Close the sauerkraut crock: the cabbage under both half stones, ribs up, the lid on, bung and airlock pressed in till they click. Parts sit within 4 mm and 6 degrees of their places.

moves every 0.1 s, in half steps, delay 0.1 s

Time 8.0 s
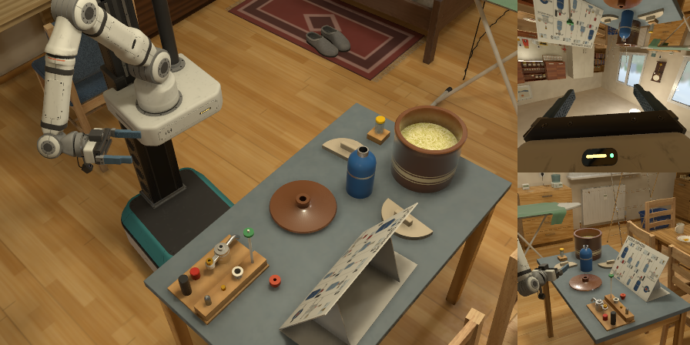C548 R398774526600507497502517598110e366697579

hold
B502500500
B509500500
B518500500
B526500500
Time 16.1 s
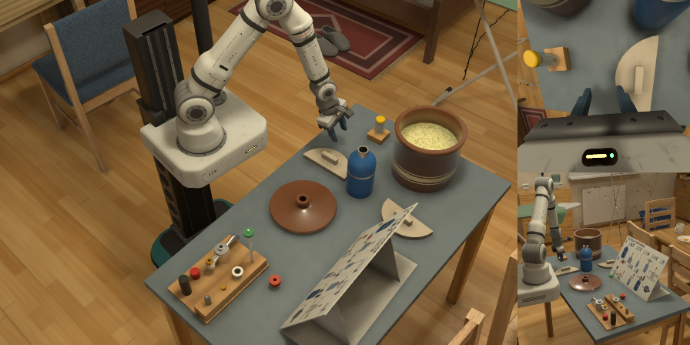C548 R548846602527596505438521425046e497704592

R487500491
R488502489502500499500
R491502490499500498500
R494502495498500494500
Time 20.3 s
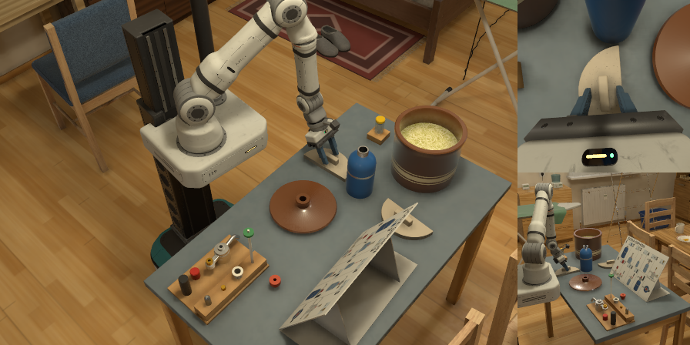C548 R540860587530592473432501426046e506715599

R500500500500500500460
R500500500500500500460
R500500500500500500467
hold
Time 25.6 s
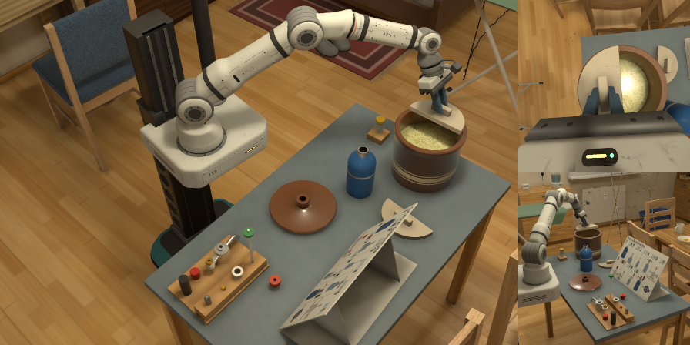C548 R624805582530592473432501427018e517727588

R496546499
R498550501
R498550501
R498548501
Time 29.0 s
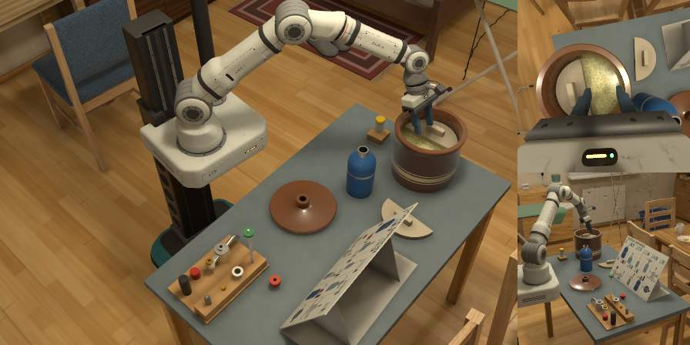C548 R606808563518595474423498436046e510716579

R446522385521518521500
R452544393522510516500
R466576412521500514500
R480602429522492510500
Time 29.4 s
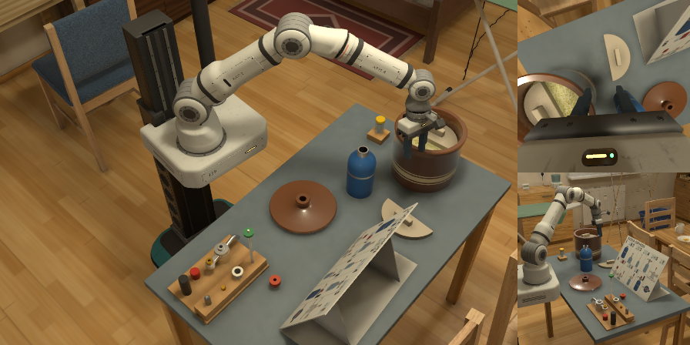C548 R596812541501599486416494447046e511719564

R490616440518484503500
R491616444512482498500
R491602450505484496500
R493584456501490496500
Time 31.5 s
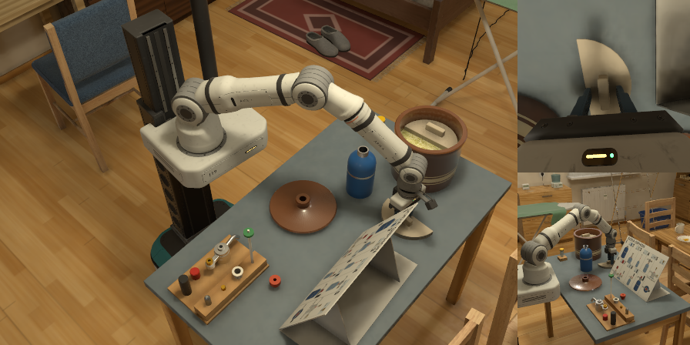C548 R591861521500600500424500435046e522746546

hold
R501498502500500500460
R501498502500500500460
R500500500500500500460
R498500501500500500460
R498500501500500500465
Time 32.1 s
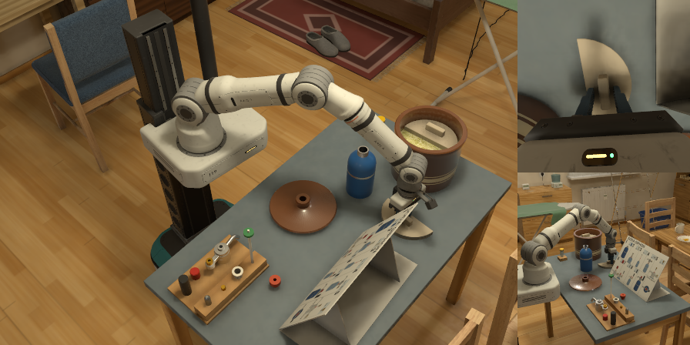C548 R591860521500600500424500435031e522746546

hold
hold
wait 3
R500484500
R500466500
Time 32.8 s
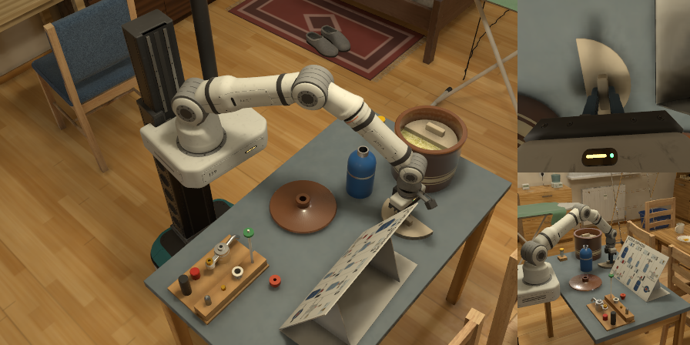C548 R591860521500600500424500435018e522746546

R503434503500498500500
R504406507500494500500
R510378512500484500500
R512364517499478498500
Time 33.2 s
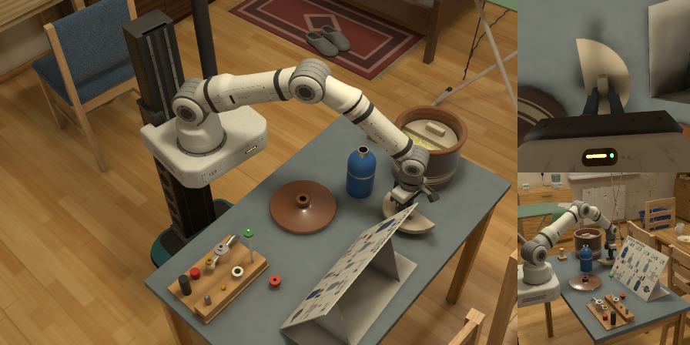C548 R591850521500600501425500434018e519739548

R514360525499474498500
R515362535500474500500
R522370550500480500500
R529378566500488500500
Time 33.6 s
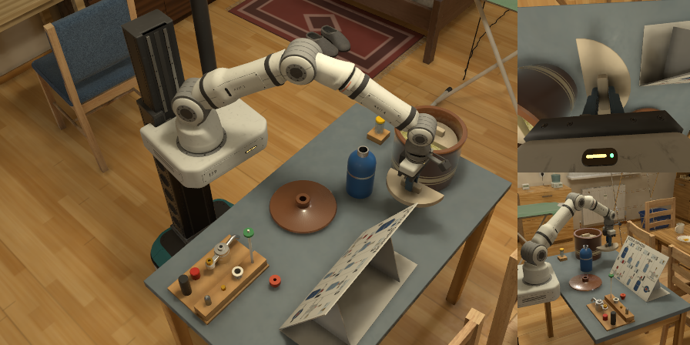C548 R594824526500600501437500422018e514727552

R534398588498500501500
R539418605500508500500
R543450619500514500500
R544472622500516500500
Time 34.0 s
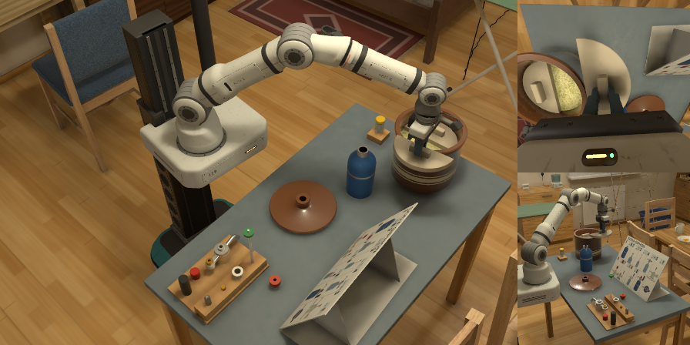C548 R600804542499600500439500421018e513722562

R537498612500514500500
R530512591
R518516559501504497500
R511514534
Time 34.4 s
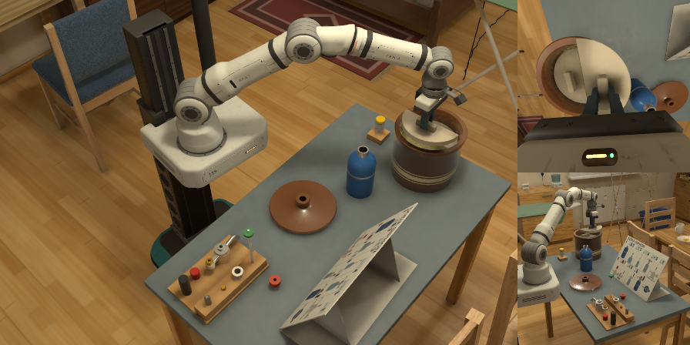C548 R608802565499600500432499426018e517726572

R503506516
R500500506500500500500
hold
R499496498
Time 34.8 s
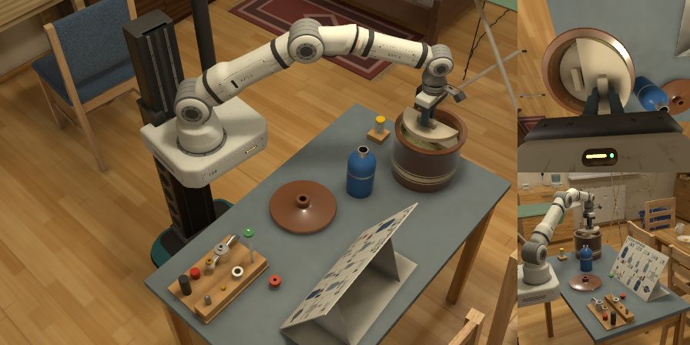C548 R610804569500600500432500427018e518728574

hold
hold
hold
R497508499
R497524497
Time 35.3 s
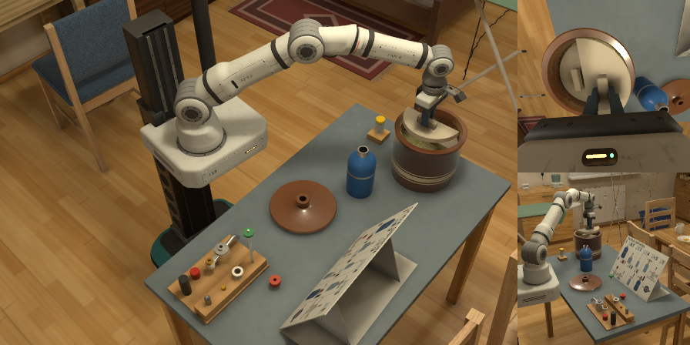C548 R610805569500600500432500427018e519728574

R496540495
R497546497
R497550499
R498550501
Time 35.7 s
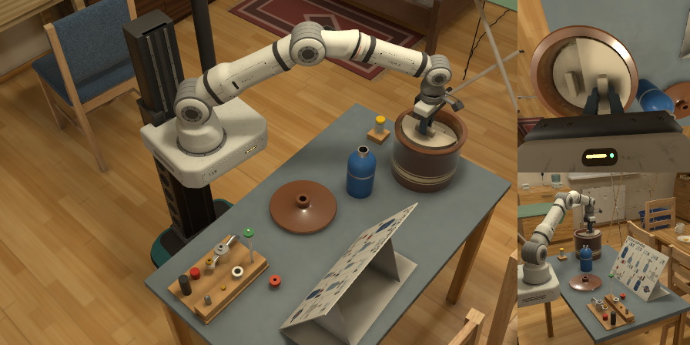C548 R609814568500600500432500427018e520730574

R500548500
R500544500
R498534501
R498524501
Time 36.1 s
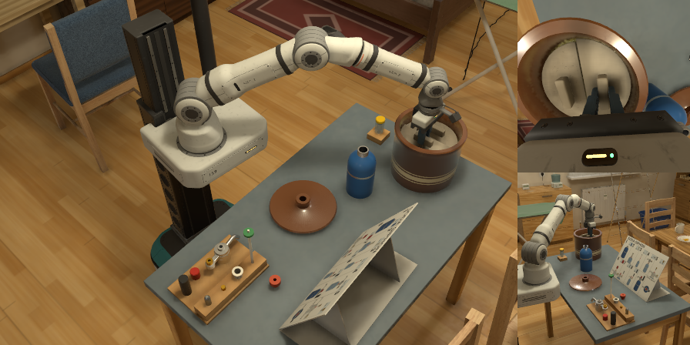C548 R610824568500600500432500427018e522734574

R498514501
R500506500
R498502501
hold
hold
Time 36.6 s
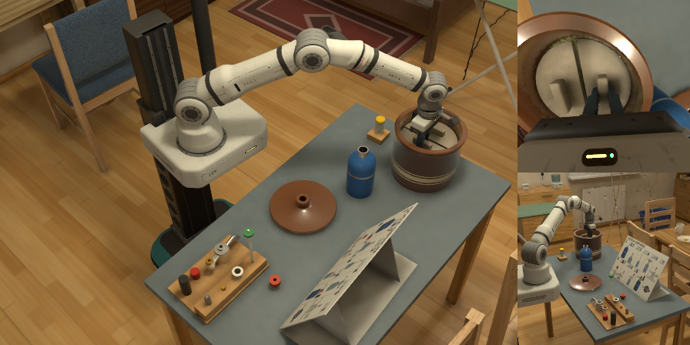C548 R609827568500600500432500427018e523736574

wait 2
R500504500500500500520
R500502500
R500500500
R499494498
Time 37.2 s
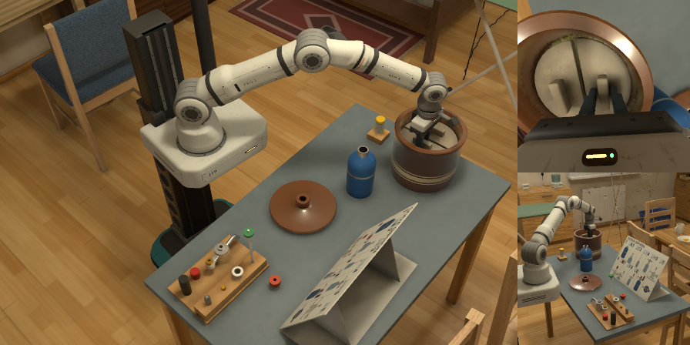C548 R609827568500600500432500427031e523736574

hold
R500496500
R500492500
R500480500
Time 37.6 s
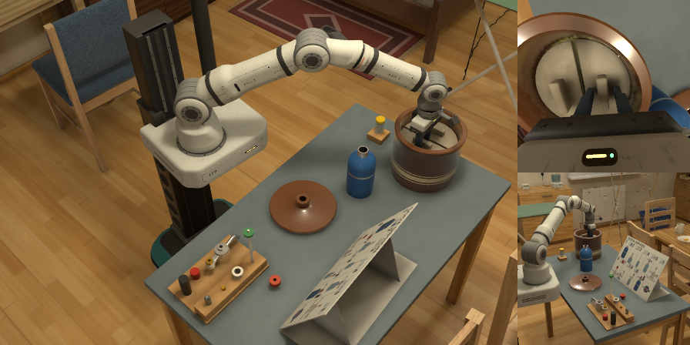C548 R609826568500600500432500427038e523735573

R500462500
R500448500
R500438500
R497440499
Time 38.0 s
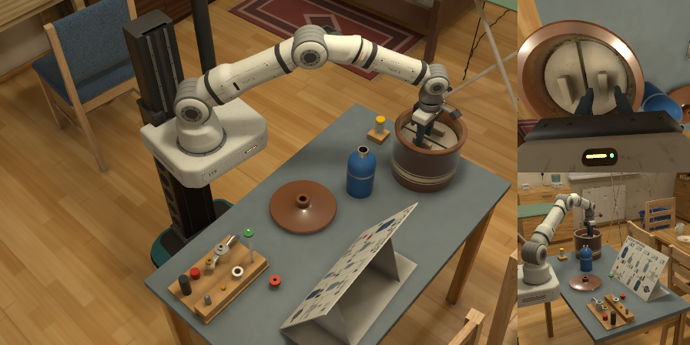C548 R609819568500600500432500427038e521733574

R490454495
R478472490500500500537
R461480481503500495500
R446484475504500492500
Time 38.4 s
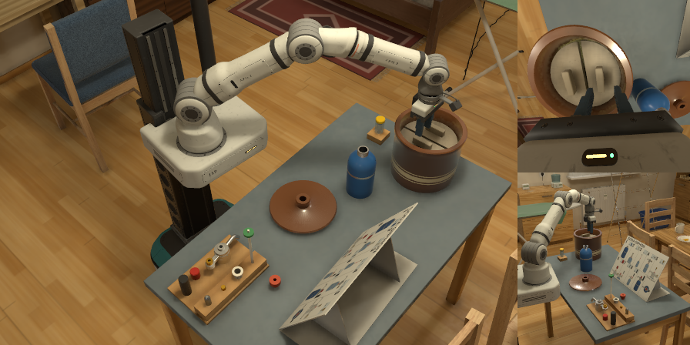C548 R607810567500600500432500427038e518727573

R436482470507498487500
R434484468507498483500
R432486471510498478500
R430488471511496474500
